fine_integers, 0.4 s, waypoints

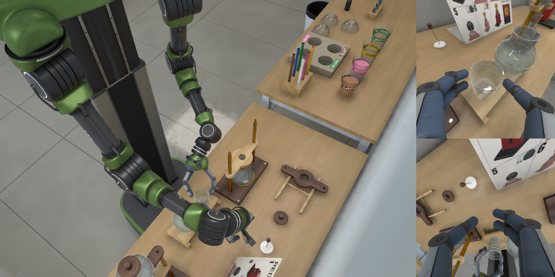R 592 -62 211, -2 16 -99, -15 -98 -15, 26, tips 0 -22 145, 12 21 147, -12 21 147. L 355 -19 111, 65 -50 -57, -61 -79 1, 60, tips 0 39 146, 12 -38 147, -12 -38 147. Base. Camera 854 -381 1286, -45 39 -80, 71 70 -6
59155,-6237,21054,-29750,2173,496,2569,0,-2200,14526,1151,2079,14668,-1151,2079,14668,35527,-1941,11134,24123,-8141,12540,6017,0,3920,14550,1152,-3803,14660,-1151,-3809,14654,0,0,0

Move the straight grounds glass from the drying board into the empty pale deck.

59111,-6237,21065,-29747,2172,496,2605,0,-2225,14533,1152,2067,14678,-1151,2067,14678,36327,-2562,10479,24131,-8140,12526,3600,0,1593,14056,1151,-1985,14366,-1151,-1997,14357,1,-6,-3
